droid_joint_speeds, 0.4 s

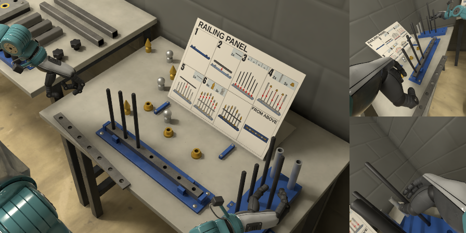R joints 21 12 33 98 32 -29 63, 607 -506 146, 95 30 -9, 30 -96 0, 25, tips 15 27 125, 24 67 125, 7 66 125. L joints 105 63 -93 126 83 -50 36, 456 148 171, -15 -21 -97, -82 58 0, 23, tips 17 -20 107, 16 -74 108, 6 -43 74. Torso joints 216. Base. Camera -44 -760 1117, 51 47 -73, 67 -74 0

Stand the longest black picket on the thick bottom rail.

[0.00, 0.00, 0.00, -0.01, 0.00, 0.00, 0.00, 0.85, 0.000, 0.016, 0.000, -0.001, -0.011, -0.001, 0.000, -0.013, 0.000, 0.00, 0.00, 0.00, 0.00, 0.00, 0.00, 0.00, 0.76, 0.000, 0.000, 0.000, 0.000, 0.000, 0.000, 0.000, 0.000, 0.000, 0.000, 0.000, 0.000, 0.000]
